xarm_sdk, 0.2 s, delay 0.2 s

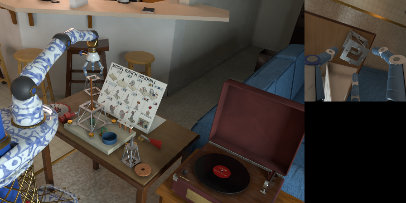R 694 46 157, 0 0 -100, 89 -45 0, 94, tips 0 -55 147, 47 27 146, -47 27 147. Base. Camera -813 -949 1009, 81 30 -51, 39 -92 8
arm.set_servo_cartesian([694.4, 46.0, 157.4, -179.9, -0.1, 63.1])
arm.set_gripper_position(561)
arm.move_thumb(0.0, -55.3, 147.0)
arm.move_index(47.4, 27.1, 146.3)
arm.move_middle(-47.3, 27.5, 146.7)
base.move(0.0, 0.0, 0.0)

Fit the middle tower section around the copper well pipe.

arm.set_servo_cartesian([695.2, 45.6, 150.6, -180.2, -0.2, 63.0])
arm.set_gripper_position(563)
arm.move_thumb(0.0, -55.9, 146.8)
arm.move_index(47.7, 27.2, 146.3)
arm.move_middle(-47.0, 27.2, 146.1)
base.move(0.0, 0.1, 0.0)
